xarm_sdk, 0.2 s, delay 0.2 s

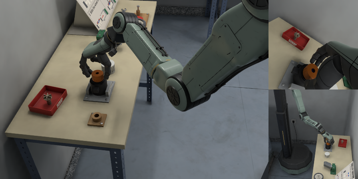R 523 -433 932, 0 -1 -100, 97 -22 0, 54, tips 20 19 149, 31 92 150, 9 92 150, -13 49 80. Camera 253 468 1657, 10 -74 -66, -99 -11 -3
arm.set_servo_cartesian([523.0, -433.2, 932.4, 180.0, 0.4, 77.1])
arm.set_gripper_position(399)
arm.move_thumb(19.5, 19.1, 148.6)
arm.move_index(30.8, 92.2, 149.8)
arm.move_middle(8.5, 92.4, 150.1)
arm.move_ring(-13.3, 48.6, 79.5)

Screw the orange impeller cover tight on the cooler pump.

arm.set_servo_cartesian([523.7, -432.9, 932.6, 180.0, -0.1, 111.1])
arm.set_gripper_position(401)
arm.move_thumb(19.7, 18.4, 148.6)
arm.move_index(30.8, 92.1, 149.8)
arm.move_middle(8.5, 92.3, 150.1)
arm.move_ring(-13.3, 48.5, 79.6)
